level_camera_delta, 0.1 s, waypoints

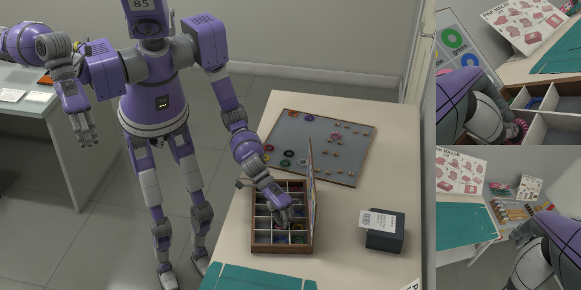R -389 826 1081, 0 100 0, 43 0 -90, 96, tips 15 -12 123, 21 106 124, 4 106 125, -13 107 122. L 144 1354 1186, 19 93 -33, -61 37 70, 0, tips 15 -37 124, 16 -56 125, 6 -44 69, -10 -41 60. Base. Camera 1397, -4 64 77, 100 6 0

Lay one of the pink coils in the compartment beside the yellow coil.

R500500501500500500500 L499505500500500500500t500497499i501502499m500500500r500500501 B500500499
